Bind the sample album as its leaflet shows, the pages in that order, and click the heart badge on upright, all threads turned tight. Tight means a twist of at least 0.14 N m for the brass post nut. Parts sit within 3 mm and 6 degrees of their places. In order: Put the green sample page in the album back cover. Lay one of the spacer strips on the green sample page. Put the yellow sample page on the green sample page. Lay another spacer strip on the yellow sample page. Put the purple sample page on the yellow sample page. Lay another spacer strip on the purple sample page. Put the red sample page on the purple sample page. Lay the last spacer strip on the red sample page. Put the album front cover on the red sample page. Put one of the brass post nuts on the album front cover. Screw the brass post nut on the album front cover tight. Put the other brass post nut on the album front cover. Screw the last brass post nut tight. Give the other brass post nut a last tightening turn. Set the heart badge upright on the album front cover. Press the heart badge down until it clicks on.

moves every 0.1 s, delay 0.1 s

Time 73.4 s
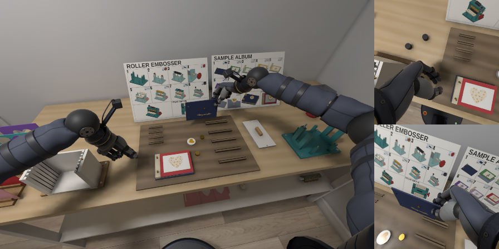C546 R529607390460591493484500599000t515540624i524554625m506553625r490542556l478542551e607564309 L450621328561578486561442447013t515467625i523439625m506439625r490460566l479461559e375577267 E490546

R456490482495500499500
R465490473490501498500e485490512
R476490464484502497500e489486509
R483492459479502495500
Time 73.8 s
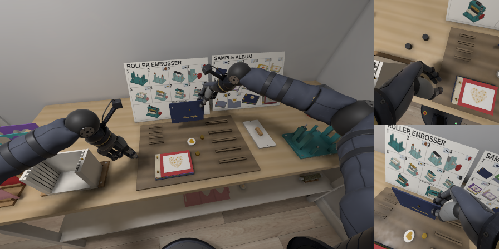C546 R514603378462591481485514598000t515540624i524554625m506553625r490542556l478542551e600561314 L450621328561578486561442447013t515467625i523439625m506439625r490460566l479461559e376577267 E490546

R487499462475501494500
R489507470472502494500
R491513477471502494500
R493516480470502494500
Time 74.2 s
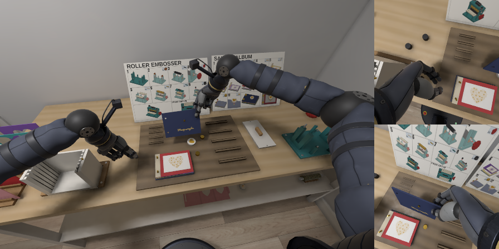C546 R509605363469580449491551585000t515540624i524554625m506553625r490542556l478542551e592559319 L450621328561578486561442447013t515467625i523439625m506439625r490460566l479461559e376577267 E490546

R494518480470502494500
R493519480470502493500
R493520480470502493500e469511509
R493520480470502493500e467513508
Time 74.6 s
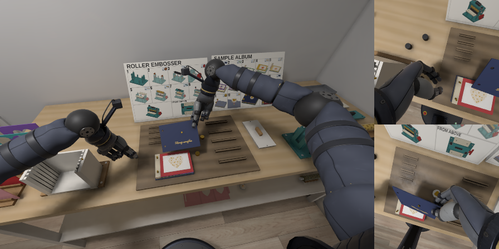C546 R506612354473553420500584555000t515540624i524554625m506553625r490542556l478542551e579564324 L450621328561578486561442447013t515467625i523439625m506439625r490460566l479461559e376577267 E490546

R494519480471502494500t503521491i497490496r500501500
R493519479473502494500
R491519480477502495500
R489517482481501496500
